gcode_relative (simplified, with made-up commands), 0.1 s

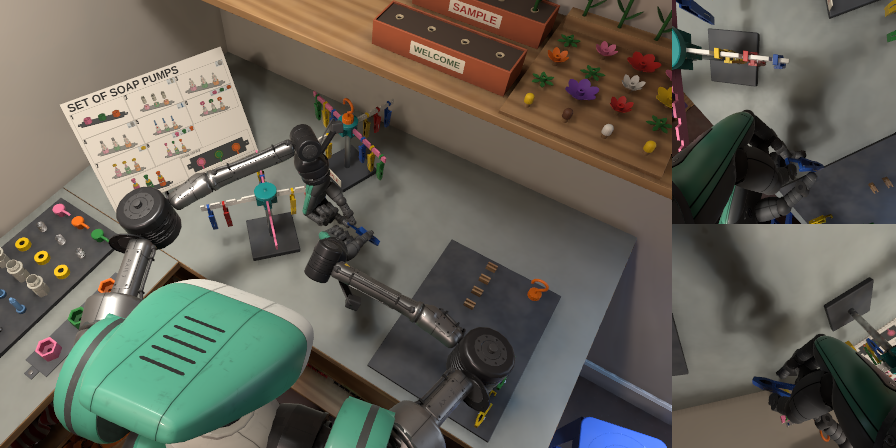R 562 -58 159, 88 -40 -25, 4 60 -80, 12, tips 16 28 125, 15 65 126, 7 44 68, -10 41 61, -22 41 55. L 571 -19 188, -19 -79 -59, -8 -59 81, 1, tips 15 -35 124, 16 -57 126, 7 -45 63, -10 -42 57, -22 -41 51. Base. Camera -103 -246 1181, 54 20 -82, 35 -94 0

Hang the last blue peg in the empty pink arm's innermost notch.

T1 G91 G1 X-1.7 Y1.0 Z0.5 A0.0 B0.0 C0.0 S9.2
T1 M100 (middle) 0.0 0.4 1.9
T1 M100 (ring) 0.0 -0.3 1.5
T2 G91 G1 X0.0 Y0.0 Z0.0 A0.0 B0.0 C0.0 S0.0
